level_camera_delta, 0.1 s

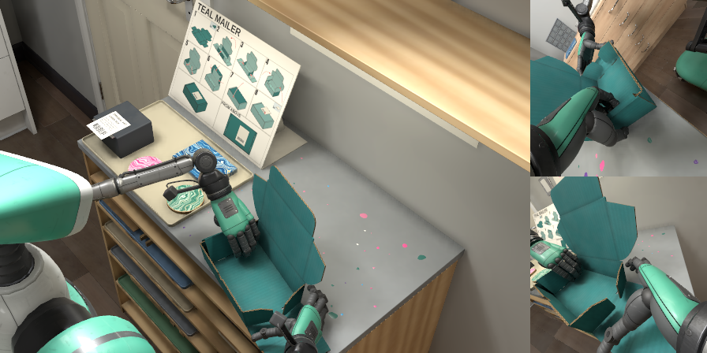R 41 1234 844, -53 59 61, 73 -6 68, 96, tips 15 -36 107, 21 129 107, 4 130 108, -12 131 104, -30 123 86. L -64 1246 1036, 14 99 7, -49 1 87, 30, tips 15 -25 124, 21 -68 124, 4 -72 125, -12 -69 121, -27 -69 109. Base. Camera 2083, 0 70 71, 100 -1 0

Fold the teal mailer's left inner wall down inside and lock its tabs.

R488502507501500499500t500500500i500500500m500499500r500500500l499502497 L499509501501500501484t501490498i500498501m500502500r500500500l500500500 B500500500
